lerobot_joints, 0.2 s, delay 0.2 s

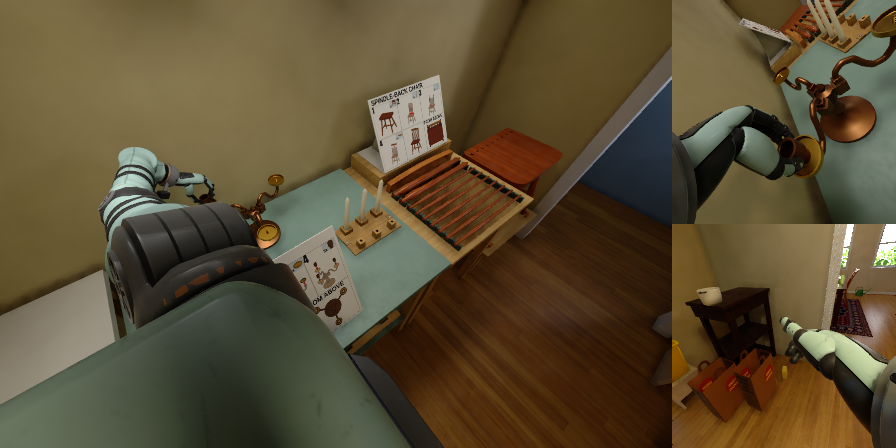R joints -28 44 44 99 55 -54 89, 276 -707 338, 74 6 -67, 8 -100 0, 0, tips 54 81 67, 19 68 88, 4 70 94. L joints -24 59 49 29 119 -82 -59, 44 790 203, 1 0 -100, -98 -20 -1, 24, tips 14 -21 104, 21 -57 105, 5 -57 105. Torso joints 417. Base. Head 54 50. Camera 36 63 785, 37 52 -77, 81 -59 0
{"right_j1.pos": -27.7, "right_j2.pos": 44.2, "right_j3.pos": 44.1, "right_j4.pos": 98.9, "right_j5.pos": 55.4, "right_j6.pos": -53.6, "right_j7.pos": 89.3, "right_grip.pos": 0, "right_thumb_x.pos": 54.4, "right_thumb_y.pos": 80.5, "right_thumb_z.pos": 67.3, "right_index_x.pos": 19.0, "right_index_y.pos": 67.9, "right_index_z.pos": 88.1, "right_middle_x.pos": 4.2, "right_middle_y.pos": 70.4, "right_middle_z.pos": 93.7, "left_j1.pos": -24.0, "left_j2.pos": 59.3, "left_j3.pos": 49.4, "left_j4.pos": 29.4, "left_j5.pos": 118.6, "left_j6.pos": -81.5, "left_j7.pos": -59.1, "left_grip.pos": 29, "left_thumb_x.pos": 13.6, "left_thumb_y.pos": -21.1, "left_thumb_z.pos": 104.3, "left_index_x.pos": 20.8, "left_index_y.pos": -57.4, "left_index_z.pos": 105.4, "left_middle_x.pos": 5.1, "left_middle_y.pos": -57.1, "left_middle_z.pos": 105.1, "t1.pos": 417.1, "forward.pos": 0.0, "left.pos": 0.0, "turn_left.pos": 0.0, "pan.pos": 54.0, "tilt.pos": 50.0}

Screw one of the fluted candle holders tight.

{"right_j1.pos": -27.7, "right_j2.pos": 44.2, "right_j3.pos": 44.1, "right_j4.pos": 98.9, "right_j5.pos": 55.4, "right_j6.pos": -53.6, "right_j7.pos": 89.3, "right_grip.pos": 0, "right_thumb_x.pos": 54.0, "right_thumb_y.pos": 80.8, "right_thumb_z.pos": 67.1, "right_index_x.pos": 19.1, "right_index_y.pos": 68.0, "right_index_z.pos": 88.1, "right_middle_x.pos": 4.3, "right_middle_y.pos": 70.1, "right_middle_z.pos": 93.8, "left_j1.pos": -23.9, "left_j2.pos": 59.4, "left_j3.pos": 49.3, "left_j4.pos": 29.3, "left_j5.pos": 118.6, "left_j6.pos": -81.7, "left_j7.pos": -58.9, "left_grip.pos": 30, "left_thumb_x.pos": 13.5, "left_thumb_y.pos": -19.8, "left_thumb_z.pos": 104.4, "left_index_x.pos": 20.7, "left_index_y.pos": -58.2, "left_index_z.pos": 105.3, "left_middle_x.pos": 5.1, "left_middle_y.pos": -58.1, "left_middle_z.pos": 105.1, "t1.pos": 417.1, "forward.pos": 0.0, "left.pos": 0.1, "turn_left.pos": 0.0, "pan.pos": 53.9, "tilt.pos": 50.0}
